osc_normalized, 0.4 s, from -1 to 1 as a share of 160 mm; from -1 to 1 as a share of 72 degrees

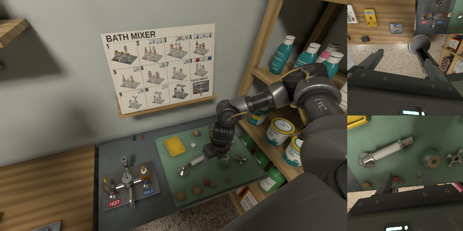R 402 -388 88, 2 0 -100, -6 -100 0, 67. L 400 271 531, 0 0 -100, -39 -92 0, 110. Base. Head -27 43. Camera 124 -38 760, 65 -33 -69, -46 -89 0

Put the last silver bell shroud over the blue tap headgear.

[-0.011, -0.446, -0.068, -0.001, 0.011, 0.000, -0.22, 0.000, 0.000, 0.000, 0.000, 0.000, 0.000, -1.00, 0.000, 0.000, 0.000, 0.000, 0.000]
